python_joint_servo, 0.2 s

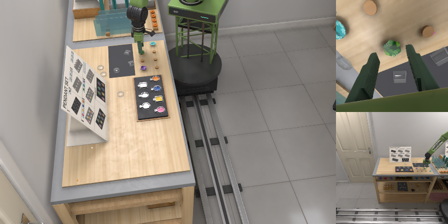R joints 8 33 122 0 25 65, 702 -85 43, 0 0 -100, 95 30 0, 48. Torso joints 603. Base. Camera 2161 704 1359, -61 -26 -75, -37 93 -3
arm.servo_j([0.131, 0.568, 2.134, -0.003, 0.440, 1.136])
arm.gripper.move(0.048)
torso.move(0.603)
base.move(0.000, 0.000, 0.000)

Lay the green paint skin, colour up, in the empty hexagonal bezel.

arm.servo_j([0.131, 0.591, 2.142, -0.004, 0.408, 1.137])
